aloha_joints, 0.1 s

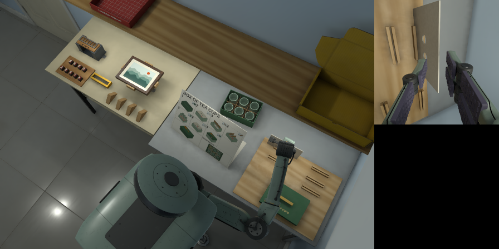R joints 87 100 -71 106 98 -77 106, 726 -229 188, 47 6 -88, 87 11 48, 29. Torso joints 609. Base. Camera 58 -269 1763, 25 30 -92, 65 -76 -7
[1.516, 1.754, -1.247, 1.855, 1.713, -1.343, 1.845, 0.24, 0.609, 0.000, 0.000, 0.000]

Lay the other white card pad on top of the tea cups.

[1.437, 1.791, -1.283, 1.761, 1.751, -1.424, 1.827, 0.17, 0.609, 0.000, 0.000, 0.000]
